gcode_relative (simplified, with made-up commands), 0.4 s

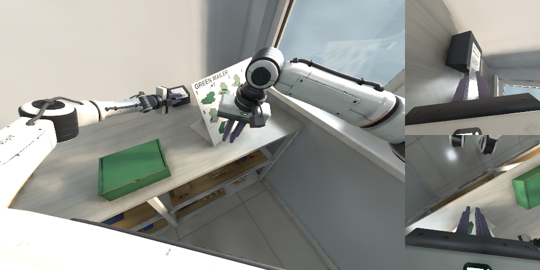R 467 -16 944, 10 14 -98, -1 99 14, 16. L 795 283 859, 87 -28 -40, 39 -12 91, 21. Base. Head 11 49. Camera 146 15 1314, 64 13 -75, 19 -98 0

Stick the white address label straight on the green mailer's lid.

T2 G91 G1 X0.0 Y0.0 Z0.0 A0.0 B0.0 C0.0 S0.0
